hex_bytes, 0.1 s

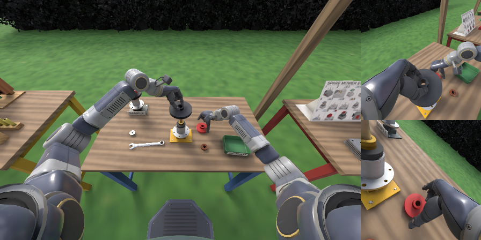R 147 624 481, -14 99 -6, -42 0 91, 69, tips 15 -12 123, 15 102 125, 6 43 74, -10 40 66, -22 39 60. L -1 409 432, 44 87 -21, -43 0 -90, 15, tips 15 -25 124, 15 -65 125, 6 -45 62, -10 -43 56, -22 -42 51. Base. Head 0 50. Camera 1473, 0 77 64, 100 0 0

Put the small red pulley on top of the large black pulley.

80080080080080080045E800800800800800800800800800800800800800800800804806808800800800FF9800800800800800800800800800800800800800800800800800800800800
